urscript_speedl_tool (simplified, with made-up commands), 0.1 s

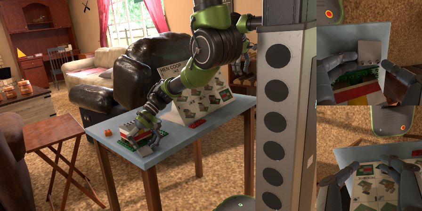R 378 265 1123, 0 100 0, -76 0 -65, 42, tips 0 -30 145, 12 30 146, -12 29 147. L -115 446 795, -23 96 -14, -82 -27 -51, 45, tips 0 32 129, 12 -30 130, -12 -31 131. Base. Camera 462, -4 33 94, 99 13 0

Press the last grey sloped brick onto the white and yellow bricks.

right: speedl(in_tool([0.000, 0.000, 0.000, 0.00, 0.00, 0.00]), a=5)
right: rq_move(169)
right: set_thumb([0.000, 0.000, 0.000])
right: set_index([0.000, 0.000, 0.000])
right: set_middle([0.000, 0.000, 0.000])
left: speedl(in_tool([0.000, 0.000, 0.000, 0.00, 0.00, 0.00]), a=5)
left: rq_move(210)
left: set_thumb([0.000, -0.043, 0.000])
left: set_index([0.000, 0.040, 0.000])
left: set_middle([0.000, 0.043, 0.000])
set_base([0.000, 0.000, 0.00])
